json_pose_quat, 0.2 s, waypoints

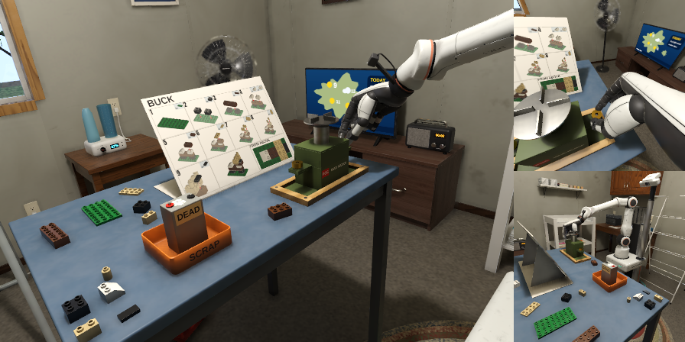R 609 -100 99, 32 40 -86, 79 -62 0, 8, tips 21 47 176, 22 88 178, 9 63 90, -14 60 80, -31 59 73. Base. Camera 70 690 398, 71 -60 -37, -67 -74 -9
{"arm": {"position": [0.609, -0.100, 0.099], "rotation": [0.116, -0.867, -0.421, -0.240], "gripper": 0.008, "thumb": [0.021, 0.047, 0.176], "index": [0.022, 0.088, 0.178], "middle": [0.009, 0.063, 0.090], "ring": [-0.014, 0.060, 0.080], "little": [-0.031, 0.059, 0.073]}, "base": [0.000, 0.000, 0.000]}

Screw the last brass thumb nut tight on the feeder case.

{"arm": {"position": [0.608, -0.100, 0.099], "rotation": [0.097, -0.894, -0.363, -0.244], "gripper": 0.000, "thumb": [0.023, 0.060, 0.172], "index": [0.024, 0.074, 0.174], "middle": [0.009, 0.064, 0.090], "ring": [-0.015, 0.061, 0.079], "little": [-0.030, 0.059, 0.073]}}
